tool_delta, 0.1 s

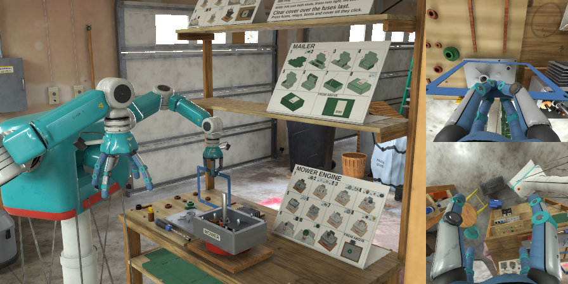R -220 307 981, 1 100 1, 32 -1 95, 126, tips 0 -73 123, 72 0 123, 0 72 123, -72 0 123. L -9 528 1792, -1 100 0, 100 1 -7, 0, tips 0 6 124, 6 0 124, 0 -6 124, -6 0 123. Base. Camera 751, 0 21 98, 100 2 0

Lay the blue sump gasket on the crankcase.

R500500500i500500500r500500500 L490491494500500500501t500490494i485500491m500513492r514500492 B500500500
